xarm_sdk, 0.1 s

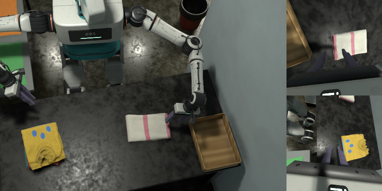R 372 -316 171, 21 41 -89, 98 -9 19, 21. L 515 390 83, 0 -31 -95, -2 -95 31, 66. Base. Camera 1182 8 1882, -41 12 -90, 13 99 7
right.set_servo_cartesian([372.4, -315.5, 171.0, 168.1, -24.7, 89.8])
right.set_gripper_position(139)
left.set_servo_cartesian([515.1, 390.4, 82.6, 162.1, -0.5, -1.2])
left.set_gripper_position(440)
base.move(0.0, 0.0, 0.0)

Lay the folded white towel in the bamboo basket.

right.set_servo_cartesian([372.5, -315.5, 171.0, 168.1, -24.7, 89.8])
left.set_servo_cartesian([514.8, 383.7, 89.5, 164.0, -0.6, -1.2])
base.move(-0.1, 0.0, 0.0)
